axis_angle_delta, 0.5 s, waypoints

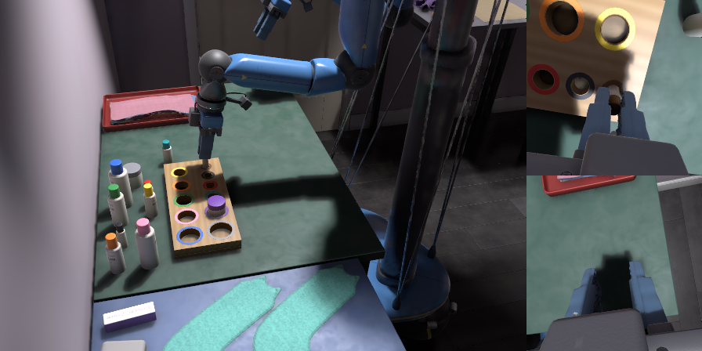R 415 -65 1006, 40 29 -87, 59 -81 0, 30. L 373 391 870, 14 11 -98, 59 -81 0, 12. Base. Camera -150 1286 1565, 30 -74 -60, -92 -38 1

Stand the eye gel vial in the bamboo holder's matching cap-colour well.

right position: 0.0 0.0 0.0
left position: 0.0 0.0 0.1; rotation: -0.67 0.43 0.61 0.1; gripper: 2.7
base: 0.0 0.0 0.0
